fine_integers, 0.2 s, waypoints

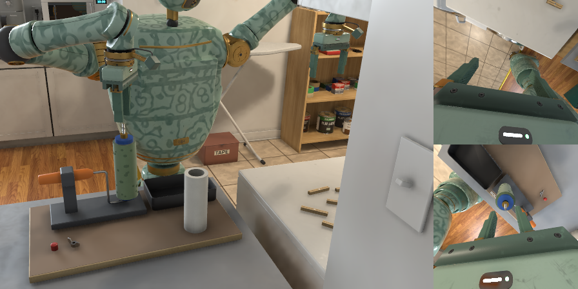R 448 -300 279, 0 -1 -100, 78 -62 1, 40. L 411 389 305, 0 0 -100, 0 -100 0, 110. Base. Camera 1393 -608 635, -78 48 -40, 51 86 4
44797,-29963,27931,28174,13622,-23,3998,41110,38945,30539,-31416,-13,6,11000,0,0,0

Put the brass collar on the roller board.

44814,-29923,27036,28174,13624,-22,3998,41107,38941,30540,-31422,-13,11,11000,2,8,0
